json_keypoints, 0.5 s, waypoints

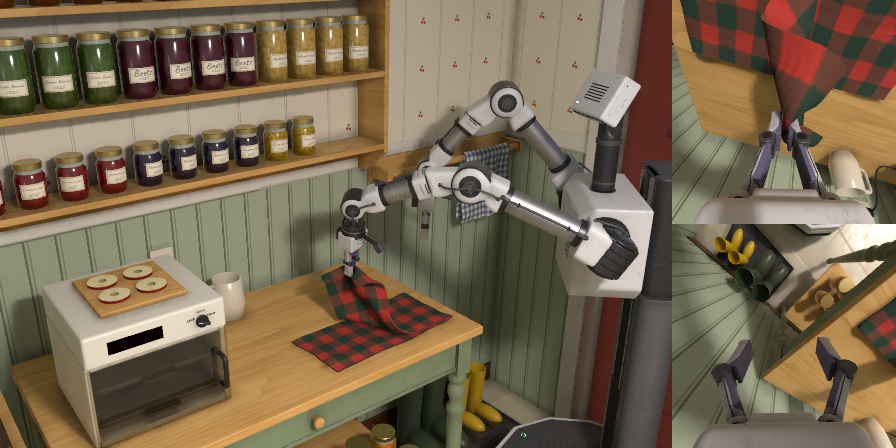R 539 -222 146, 2 -1 -100, 0 100 -1, 80. L 733 126 159, 8 -20 -98, 52 84 -13, 5. Camera 482 1867 971, 15 -92 -36, -99 -16 -1
{"right": {"points": [536.6, -220.3, 265.8, 538.7, -271.9, 146.6, 538.6, -172.1, 145.2]}, "left": {"points": [723.8, 150.3, 276.1, 740.0, 137.0, 157.2, 726.8, 115.6, 160.5]}}

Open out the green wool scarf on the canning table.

{"right": {"points": [536.9, -220.4, 266.0, 538.8, -271.6, 146.6, 538.8, -171.9, 145.5]}, "left": {"points": [706.2, 58.6, 200.4, 711.0, 41.0, 81.1, 701.0, 19.2, 86.5]}}
